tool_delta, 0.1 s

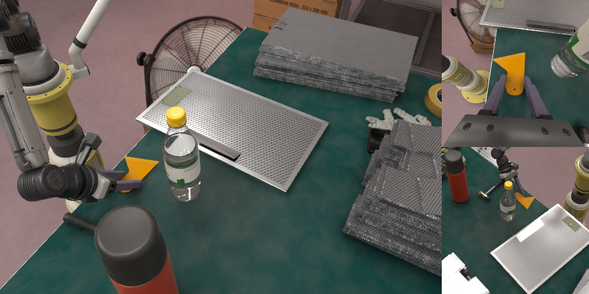R -214 671 494, 35 74 57, 85 0 -52, 39. Camera 1515, 0 75 66, 100 1 0

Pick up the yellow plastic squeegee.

R507500493500500500491
